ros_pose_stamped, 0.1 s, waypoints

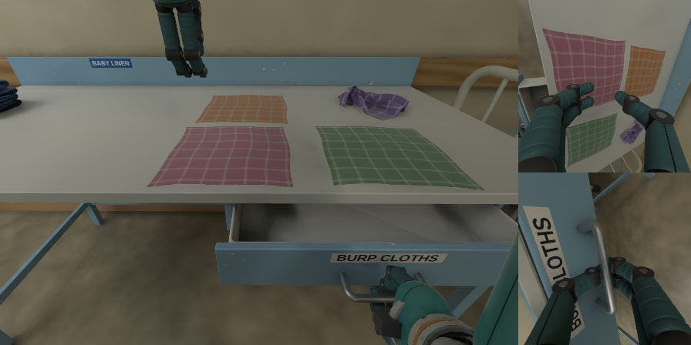R 389 -191 704, 71 -17 -68, -67 14 -73, 0, tips 0 -2 143, 12 1 144, -12 1 144. L 597 98 1000, 47 0 -88, 88 0 47, 30, tips 0 24 145, 12 -23 147, -12 -23 147. Base. Head 0 34. Camera 197 0 1057, 83 0 -56, 0 -100 0
right_pose: {position: {x: 0.3889, y: -0.1910, z: 0.7036}, orientation: {x: -0.577, y: 0.713, z: -0.314, w: 0.243}}
right_gripper: {position: 0.0000}
right_thumb: {thumb_x: 0.0000, thumb_y: -0.0022, thumb_z: 0.1428}
right_index: {index_x: 0.0115, index_y: 0.0007, index_z: 0.1444}
right_middle: {middle_x: -0.0115, middle_y: 0.0006, middle_z: 0.1436}
left_pose: {position: {x: 0.5965, y: 0.0980, z: 1.0003}, orientation: {x: 0.687, y: 0.684, z: 0.174, w: 0.173}}
left_gripper: {position: 0.0297}
left_thumb: {thumb_x: 0.0000, thumb_y: 0.0237, thumb_z: 0.1454}
left_index: {index_x: 0.0115, index_y: -0.0232, index_z: 0.1469}
left_middle: {middle_x: -0.0115, middle_y: -0.0230, middle_z: 0.1471}
base: {forward: 0.0000, left: 0.0000, turn_left: 0.000}
head: {pan: 0.001, tilt: 0.599}

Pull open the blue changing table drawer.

right_pose: {position: {x: 0.3666, y: -0.1911, z: 0.7034}, orientation: {x: -0.578, y: 0.714, z: -0.312, w: 0.241}}
right_thumb: {thumb_x: 0.0000, thumb_y: 0.0218, thumb_z: 0.1264}
right_index: {index_x: 0.0115, index_y: -0.0167, index_z: 0.1340}
right_middle: {middle_x: -0.0115, middle_y: -0.0151, middle_z: 0.1345}
left_pose: {position: {x: 0.5960, y: 0.0977, z: 1.0006}, orientation: {x: 0.687, y: 0.684, z: 0.174, w: 0.173}}
left_gripper: {position: 0.0299}
left_thumb: {thumb_x: 0.0000, thumb_y: 0.0238, thumb_z: 0.1454}
left_index: {index_x: 0.0115, index_y: -0.0239, index_z: 0.1467}
left_middle: {middle_x: -0.0115, middle_y: -0.0237, middle_z: 0.1469}
base: {forward: 0.0003, left: 0.0009, turn_left: 0.000}
head: {pan: 0.001, tilt: 0.597}
